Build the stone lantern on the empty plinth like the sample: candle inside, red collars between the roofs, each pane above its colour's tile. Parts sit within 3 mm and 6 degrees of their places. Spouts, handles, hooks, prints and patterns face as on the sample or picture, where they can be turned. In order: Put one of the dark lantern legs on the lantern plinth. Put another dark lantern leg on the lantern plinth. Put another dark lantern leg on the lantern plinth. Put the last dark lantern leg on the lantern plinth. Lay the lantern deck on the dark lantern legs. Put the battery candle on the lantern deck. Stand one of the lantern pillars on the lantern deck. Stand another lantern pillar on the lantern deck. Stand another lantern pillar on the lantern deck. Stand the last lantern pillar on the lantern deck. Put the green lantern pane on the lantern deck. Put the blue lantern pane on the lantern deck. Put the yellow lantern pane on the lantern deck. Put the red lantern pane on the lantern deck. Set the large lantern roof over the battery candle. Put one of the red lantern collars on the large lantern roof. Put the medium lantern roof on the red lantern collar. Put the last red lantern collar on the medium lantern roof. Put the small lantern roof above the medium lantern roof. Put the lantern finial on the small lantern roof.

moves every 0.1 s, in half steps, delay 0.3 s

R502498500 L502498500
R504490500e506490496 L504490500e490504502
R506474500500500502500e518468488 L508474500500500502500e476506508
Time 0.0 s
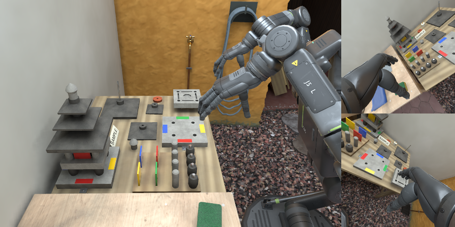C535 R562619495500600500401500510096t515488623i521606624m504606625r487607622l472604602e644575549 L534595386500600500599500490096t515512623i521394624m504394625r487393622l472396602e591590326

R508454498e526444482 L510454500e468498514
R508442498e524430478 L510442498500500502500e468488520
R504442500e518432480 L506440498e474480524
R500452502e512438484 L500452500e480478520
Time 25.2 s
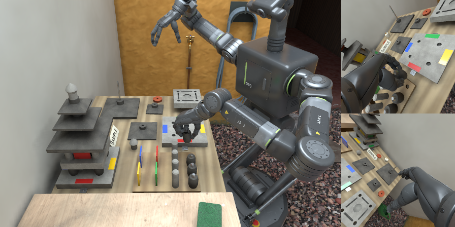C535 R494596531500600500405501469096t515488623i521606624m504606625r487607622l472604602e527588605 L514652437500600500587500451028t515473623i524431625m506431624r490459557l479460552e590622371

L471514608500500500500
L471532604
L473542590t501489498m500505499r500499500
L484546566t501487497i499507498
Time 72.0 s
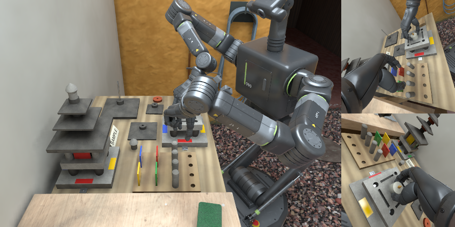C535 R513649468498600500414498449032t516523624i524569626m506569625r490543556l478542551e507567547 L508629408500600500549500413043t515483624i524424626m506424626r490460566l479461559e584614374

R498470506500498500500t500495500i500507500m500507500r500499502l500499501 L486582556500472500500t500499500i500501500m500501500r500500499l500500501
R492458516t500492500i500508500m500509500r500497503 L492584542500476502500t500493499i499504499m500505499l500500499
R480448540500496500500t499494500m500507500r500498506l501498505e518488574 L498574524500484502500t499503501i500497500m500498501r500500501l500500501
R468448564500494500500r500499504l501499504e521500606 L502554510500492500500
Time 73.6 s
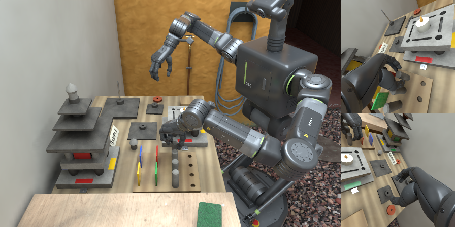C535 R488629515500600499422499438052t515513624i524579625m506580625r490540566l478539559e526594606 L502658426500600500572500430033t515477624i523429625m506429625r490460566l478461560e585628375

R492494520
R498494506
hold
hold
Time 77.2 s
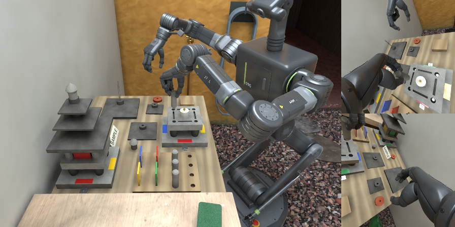C535 R480627530500600500424500435052t515513624i524579625m506580625r490540566l478539559e532603612 L502627470500600499572499430015t515469624i524439625m506440625r490458557l478459551e563608392

L504516504
L502506498
hold
L502498500
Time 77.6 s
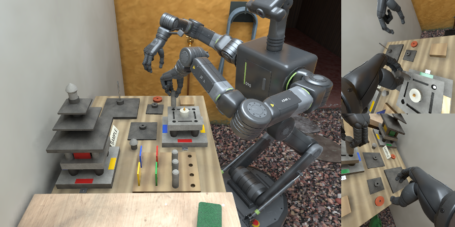C535 R480627530500600500424500435052t515513624i524579625m506580625r490540566l478539559e532603612 L501634479500600500572500430015t515469624i524439625m506440625r490458556l478459551e558610399

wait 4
L504496496
hold
hold
hold
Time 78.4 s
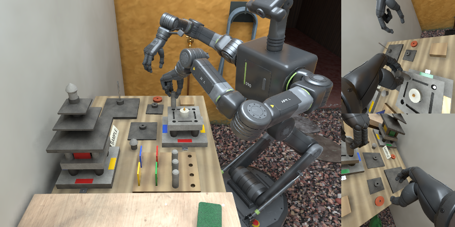C535 R480627530500600500424500435052t515513624i524579625m506580625r490540566l478539559e532603612 L501635479500600500572500430015t515469624i524439625m506440625r490458556l478459551e558611399

L502502500502500502500
L504506500504500502500
L504512498
L504516498
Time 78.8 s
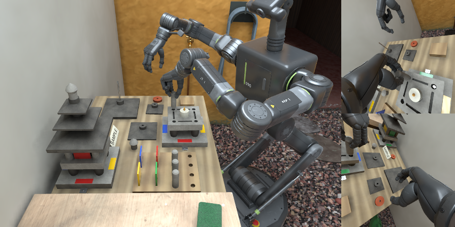C535 R480627530500600500424500435052t515513624i524579625m506580625r490540566l478539559e532603612 L502634479500600500572500430015t515469624i524439625m506440625r490458556l478459551e558611398

L502516500
L502512500
hold
Li498509497r500499499l500499500
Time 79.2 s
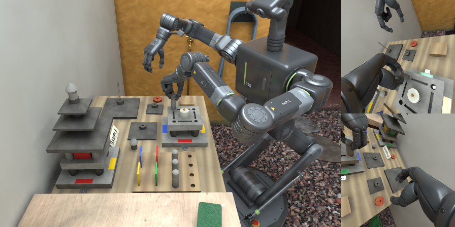C535 R480627530500600500424500435052t515513624i524579625m506580625r490540566l478539559e532603612 L502637479499600502572502430015t515469624i524439625m506440625r490458556l478459551e559613397

hold
hold
hold
hold
hold
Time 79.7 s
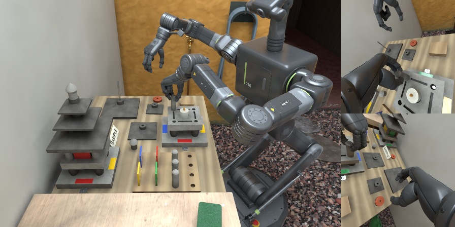C535 R480627530500600500424500435052t515513624i524579625m506580625r490540566l478539559e532603612 L502639479499600502572502430015t515469624i523439625m506440625r490457556l478458551e559614397

hold
Lt500492498i499504498m500504498
Lt500500499i500501500m500501500
Lt500501500i500499500m500499500
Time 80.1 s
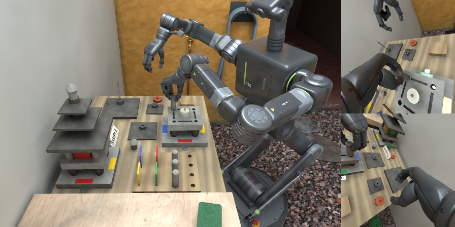C535 R480627530500600500424500435052t515513624i524579625m506580625r490540566l478539559e532603612 L502639479499600502572502430015t515469624i523439625m506440625r490457556l478458551e559614397

L502496500t500501500i500498500m500498500
L504492500t500501500i500497500m500497500
L504486498t500502500i500497500m500497500
L504474496t500506500i500493500m500492500r500501504l501502502
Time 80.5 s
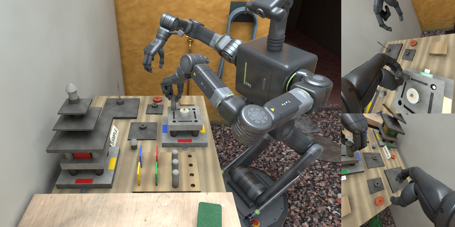C535 R480627530500600500424500435052t515513624i524579625m506580625r490540566l478539559e532603612 L502639479499600502572502430018t515471624i523438625m506439625r490457556l478458551e559614397

L502462488t500505500l500501503
L500454464r500502507l501502506
L498452436m501498500l500501503
L499464412r500500504l501502503e534484456
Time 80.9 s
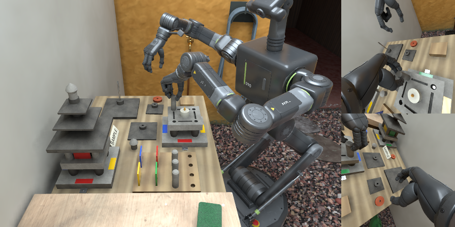C535 R480627530500600500424500435052t515513624i524579625m506580625r490540566l478539559e532603612 L502636478499600502572502430024t515474624i523434625m506435625r490457556l478458551e559613397

L501478396r500500502l501501503
L501496388r500500502
L503510390498500500500r500500502
L503524392r500500502l500500501
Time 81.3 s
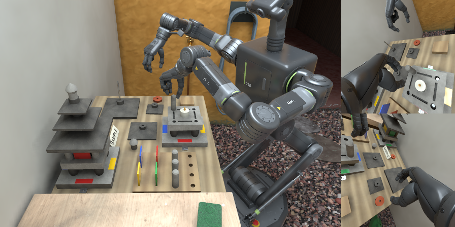C535 R480627530500600500424500435052t515513624i524579625m506580625r490540566l478539559e532603612 L501628468499600502572502430033t514477624i523430625m506429625r490459563l478461556e563609392

L505534394r500501501
L505544396
L507550400
L507560408
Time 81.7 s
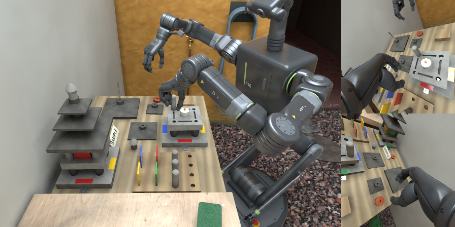C535 R480627530500600500424500435052t515513624i524579625m506580625r490540566l478539559e532603612 L501629446499600501572501430033t514477624i523430625m507429625r490459565l479461559e572613382

L506566414e542528476
L506568430498500498500
L506566446
L506560470
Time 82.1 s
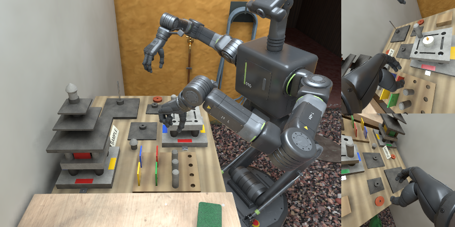C535 R480627530500600500424500435052t515513624i524579625m506580625r490540566l478539559e532604612 L502640425499600501572501430033t514477624i523430625m507429625r490460566l479461559e582620375

L504546488
L502530500
L502516502
hold
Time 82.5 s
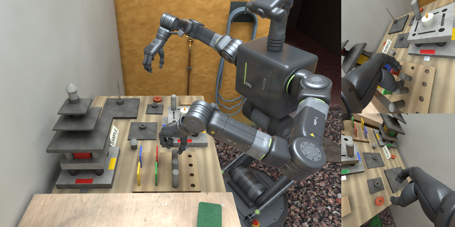C535 R480627530500600500424500435052t515513624i524579625m506580625r490540566l478539559e532604612 L502653414500600500572500430033t514477624i523430625m507429625r490460566l479461559e589626372

hold
hold
L502498500t501496500i500505500m500506500
L502500502t501490500i500510500m500511500
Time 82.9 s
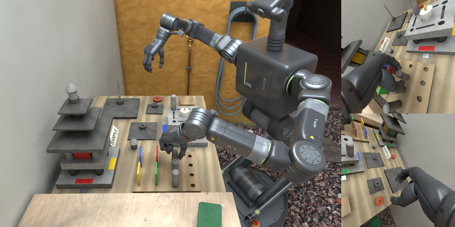C535 R480627530500600500424500435052t515513624i524579625m506580625r490540566l478539559e532604612 L502658414500600500572500430033t514477624i523430625m507429625r490460566l479461559e589628373

Lt500490500i500510500m500507500
Lt500496500i500501500m500501499
Lt501492498i500502499m499503498r500499498l500499498
Lt502486496i499505498m499507497r500500497l501500497
Lt502486496i499507498m499508497l501499497
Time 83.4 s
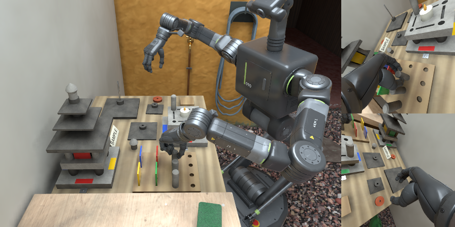C535 R480627530500600500424500435052t515513624i524579625m506580625r490540566l478539559e532604612 L502658414500600500572500430019t515471624i523437625m507437626r490460566l479461559e589628373

Lt501486496i499508498m500509497r500500497l501499497
L504494498r500500497
L504488498i499508498l500500498
L504474500r500500497l500500498
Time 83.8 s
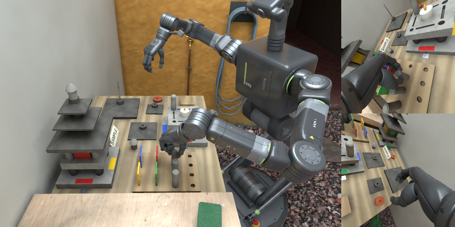C535 R480627530500600500424500435052t515513624i524579625m506580625r490540566l478539559e532604612 L502658414500600500572500430016t516468624i523437625m506437625r490460563l479461557e589628373

L504462508l500500498
L510446524
L518438544t501485495r500499498l500499498
L524428562
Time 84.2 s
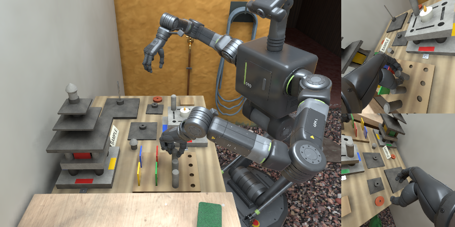C535 R480627530500600500424500435052t515513624i524579625m506580625r490540566l478539559e532604612 L503657414500600500572500430015t515468624i524438625m506438625r490460560l479460554e589627373

L528428572e480462506
L532428580r500499498l500499499e478460508
L534434586e472462514
L533442592e468466518
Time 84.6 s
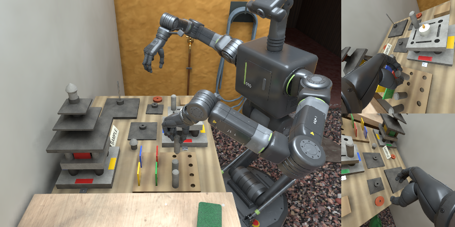C535 R480627530500600500424500435052t515513624i524579625m506580625r490540566l478539559e532604612 L505645422500600500572500430015t515468624i524438625m506438625r490459558l478459552e587622373

L533450594r499498499
L535460598
L537468602
L537484604
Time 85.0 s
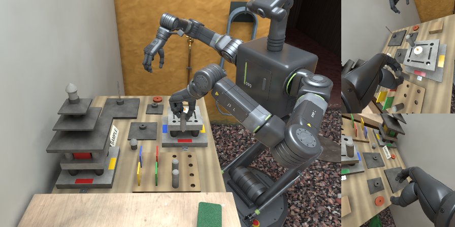C535 R480627530500600500424500435052t515513624i524579625m506580625r490540566l478539559e532603612 L511632439500600500572500430015t515468624i524438625m506438625r490458556l478458551e581615375

L535498602
L533514594
L530526584
L522534560
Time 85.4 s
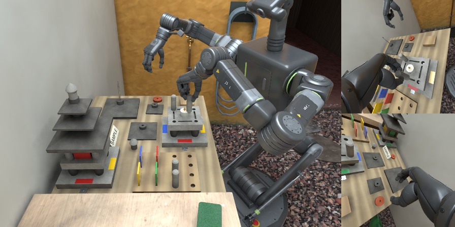C535 R480627530500600500424500435052t515513624i524579625m506580625r490540566l478539559e532603612 L518626460500600500572500430015t515468624i524438625m506438625r490457556l478458551e573609382

L514534536
L508524514
L504514502
hold
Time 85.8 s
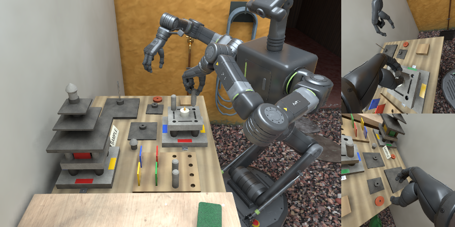C535 R480627530500600500424500435052t515513624i524579625m506580625r490540566l478539559e532603612 L523631477500600500572500430015t515468624i524438625m506438625r490457556l478458551e565608390

hold
L502498498500502502500
hold
hold
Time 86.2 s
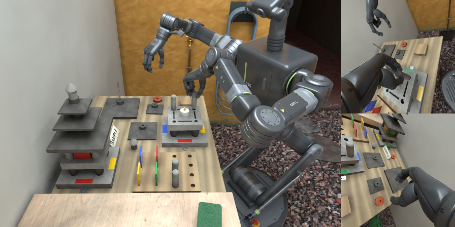C535 R480627530500600500424500435052t515513624i524579625m506580625r490540566l478539559e532603612 L524635479500600500572500430015t515468624i524438625m506438625r490457556l478458551e564611390

hold
L504500500502500500500
L504504500
L504510500
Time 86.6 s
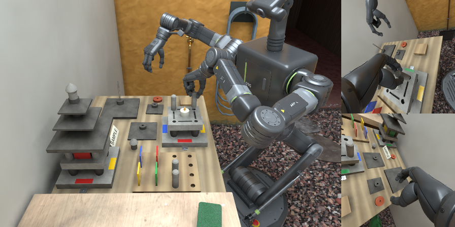C535 R480627530500600500424500435052t515513624i524579625m506580625r490540566l478539559e532603612 L524635479499600500571500430015t515468624i524438625m506438625r490457556l478458551e564611390

L502516500e502504496
L502516500t500485495m500507498
L502510498
L504504500
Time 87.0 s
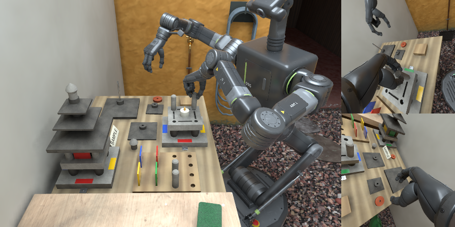C535 R480627530500600500424500435052t515513624i524579625m506580625r490540566l478539559e532603612 L524636479500600501571501430015t515468624i524438625m506438625r490457556l478458551e565612390

hold
L502500500
hold
hold
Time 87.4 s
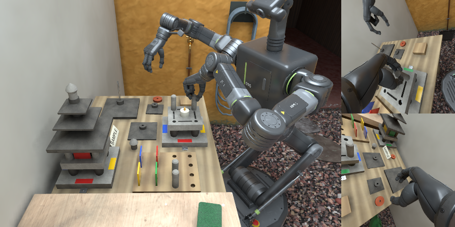C535 R480627530500600500424500435052t515513624i524579625m506580625r490540566l478539559e532603612 L524638479499600501571501430015t514468624i524438625m507437625r490457556l478458551e565613389

hold
hold
hold
hold
Lt501493498i499504499m500504499
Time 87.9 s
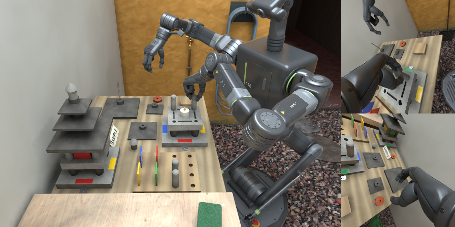C535 R480627530500600500424500435052t515513624i524579625m506580625r490540566l478539559e532603612 L524638479499600501571501430015t514468624i524438625m507437625r490457556l478458551e565613390

L502498498t501500500i500501500m500501500
Lt500501500i500499500m500499500
L502496498t500501500i500498500m500498500
L502494498t500501500i500497500m500497500
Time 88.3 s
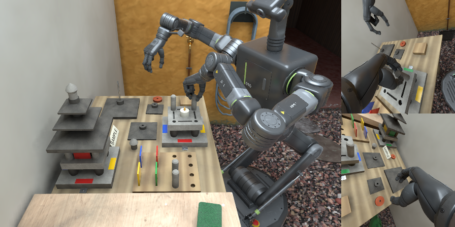C535 R480627530500600500424500435052t515513624i524579625m506580625r490540566l478539559e532604612 L524638479499600501571501430016t514469624i524438625m507437626r490457556l478458551e565613390

L502486498t500502500i500497500m500497500
L502474494t500506500i500493500m500494500r500502504l500501503
L498462486t500506500
L488456460i500496500r500502507l501502506
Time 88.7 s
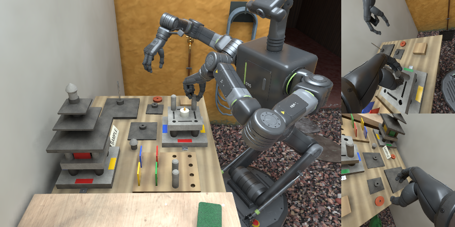C535 R480627530500600500424500435052t515513624i524579625m506580625r490540566l478539559e532604612 L524638479500600501571501430021t515471624i524435625m507435626r490457556l478458551e565613390

L480458432r500500504l501501504
L475468408r500500504l500500503
L471478396l500500502
L469490392r500500502
